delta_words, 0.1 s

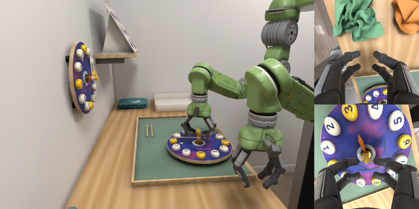R 161 380 797, 0 100 0, 91 0 -41, 29, tips 19 -22 131, 18 22 131, -18 22 131, -18 -22 130. L 239 340 460, 0 100 0, -99 0 12, 29, tips 19 23 147, 18 -23 146, -18 -23 146, -18 22 146. Base. Camera 463, -1 29 96, 100 2 0

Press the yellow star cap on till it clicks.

R left 1 up 1 close 9t500505500i500495500m500495500r500505500 L right 0 tipaway 0 close 1t500499500i500500500m500500500r500500500 B500500500
